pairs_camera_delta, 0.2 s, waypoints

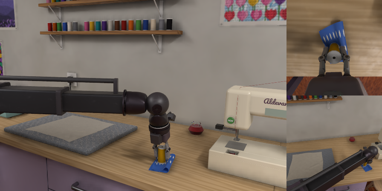R 64 202 887, 11 90 41, 88 11 -46, 28. Camera 1264, 2 -98 -20

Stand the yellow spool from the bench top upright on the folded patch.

position x=+0 y=+3 z=+1 grip=-8
